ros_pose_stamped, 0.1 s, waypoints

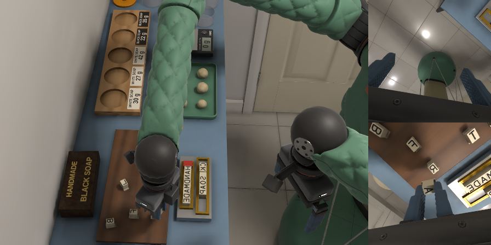R 819 69 78, 0 0 -100, -78 -63 0, 17. L 594 242 251, 0 0 -100, 0 -100 0, 110. Camera 974 611 1038, -24 -61 -76, -93 36 1
right_pose: {position: {x: 0.8187, y: 0.0694, z: 0.0778}, orientation: {x: -0.902, y: 0.431, z: -0.001, w: 0.000}}
right_gripper: {position: 0.0169}
left_pose: {position: {x: 0.5942, y: 0.2420, z: 0.2505}, orientation: {x: 1.000, y: 0.000, z: -0.001, w: 0.000}}
left_gripper: {position: 0.1100}

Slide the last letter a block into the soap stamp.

right_pose: {position: {x: 0.7744, y: 0.0336, z: 0.0802}, orientation: {x: -0.985, y: 0.171, z: 0.000, w: 0.000}}
right_gripper: {position: 0.0000}
left_pose: {position: {x: 0.5947, y: 0.2417, z: 0.2503}, orientation: {x: 1.000, y: 0.001, z: -0.001, w: -0.001}}
